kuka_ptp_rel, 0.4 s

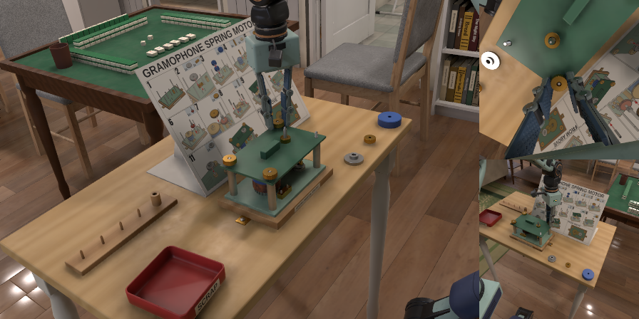R joints 21 29 -1 95 -1 56 -149, 506 -190 124, -1 -1 -100, 78 62 -1, 25. Torso joints 279. Camera 189 698 611, 36 -77 -53, -92 -37 -10

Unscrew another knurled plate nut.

PTP_REL {A1 0.40, A2 -0.22, A3 0.55, A4 0.27, A5 -0.21, A6 -0.10, A7 -1.70}
GRIP(36.5)
